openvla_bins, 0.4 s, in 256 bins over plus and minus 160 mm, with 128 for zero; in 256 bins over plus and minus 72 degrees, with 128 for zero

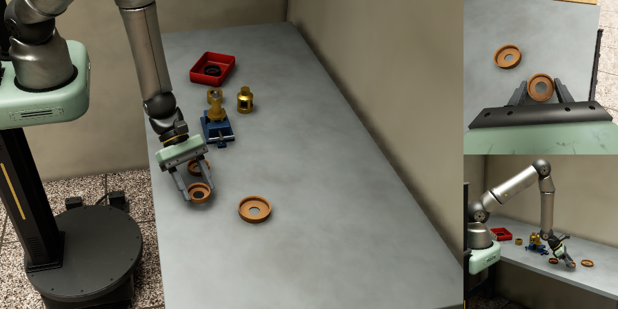R -79 84 1135, 41 91 1, -82 37 -43, 55. Camera 833, 0 -77 -64

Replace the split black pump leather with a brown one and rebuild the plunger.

135 61 150 128 117 119 125
